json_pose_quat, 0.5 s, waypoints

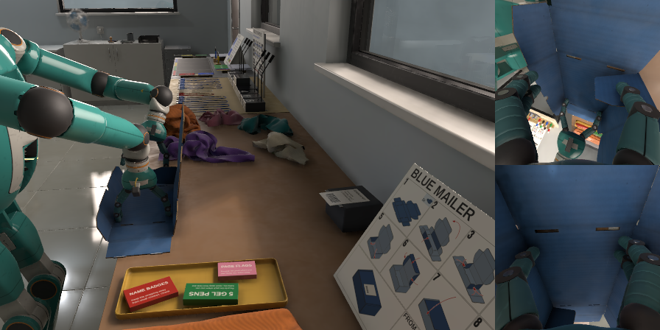R 431 -101 18, -1 10 -99, -100 -4 1, 117, tips 0 -68 145, 12 68 146, -12 65 147. L 418 115 76, -29 -42 -86, 95 2 -32, 117, tips 0 68 145, 12 -66 147, -12 -65 147. Base. Camera 584 -1135 576, 13 92 -38, 99 -14 0
{"right": {"position": [0.431, -0.101, 0.018], "rotation": [0.034, -0.719, 0.693, 0.040], "gripper": 0.117, "thumb": [0.000, -0.068, 0.145], "index": [0.012, 0.068, 0.146], "middle": [-0.012, 0.065, 0.147]}, "left": {"position": [0.418, 0.115, 0.076], "rotation": [0.035, 0.650, 0.713, -0.259], "gripper": 0.117, "thumb": [0.000, 0.068, 0.145], "index": [0.012, -0.066, 0.147], "middle": [-0.012, -0.065, 0.147]}, "base": [0.000, 0.000, 0.000]}

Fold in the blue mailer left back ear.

{"right": {"position": [0.430, -0.100, 0.003], "rotation": [0.037, -0.718, 0.693, 0.045], "gripper": 0.102, "thumb": [0.000, -0.069, 0.145], "index": [0.012, 0.054, 0.150], "middle": [-0.012, 0.066, 0.147]}, "left": {"position": [0.356, 0.174, 0.065], "rotation": [0.034, 0.677, 0.712, -0.182], "gripper": 0.115, "thumb": [0.000, 0.066, 0.146], "index": [0.012, -0.065, 0.146]}}
